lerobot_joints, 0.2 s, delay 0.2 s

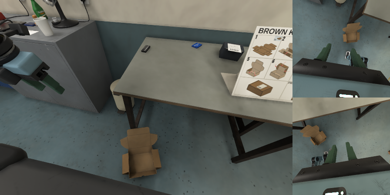R joints 121 88 -62 126 97 -103 39, 393 -423 977, 21 -3 -98, -1 -100 3, 30. L joints 112 78 -50 130 98 -106 51, 399 362 972, 19 -1 -98, -1 -100 0, 62. Torso joints 315. Base. Head 11 49. Camera 219 16 1211, 64 13 -76, 20 -98 0
{"right_j1.pos": 121.2, "right_j2.pos": 87.9, "right_j3.pos": -61.5, "right_j4.pos": 126.2, "right_j5.pos": 97.0, "right_j6.pos": -103.0, "right_j7.pos": 38.9, "right_grip.pos": 27, "left_j1.pos": 111.5, "left_j2.pos": 78.1, "left_j3.pos": -50.4, "left_j4.pos": 129.7, "left_j5.pos": 97.9, "left_j6.pos": -106.0, "left_j7.pos": 50.9, "left_grip.pos": 57, "t1.pos": 314.7, "forward.pos": 0.0, "left.pos": 0.0, "turn_left.pos": 0.0, "pan.pos": 11.3, "tilt.pos": 49.4}

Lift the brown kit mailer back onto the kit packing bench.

{"right_j1.pos": 121.1, "right_j2.pos": 87.9, "right_j3.pos": -61.6, "right_j4.pos": 126.1, "right_j5.pos": 97.0, "right_j6.pos": -102.8, "right_j7.pos": 38.8, "right_grip.pos": 27, "left_j1.pos": 111.5, "left_j2.pos": 77.9, "left_j3.pos": -50.5, "left_j4.pos": 129.7, "left_j5.pos": 97.8, "left_j6.pos": -106.1, "left_j7.pos": 51.0, "left_grip.pos": 57, "t1.pos": 314.7, "forward.pos": -37.8, "left.pos": -60.1, "turn_left.pos": 0.0, "pan.pos": 11.3, "tilt.pos": 49.4}
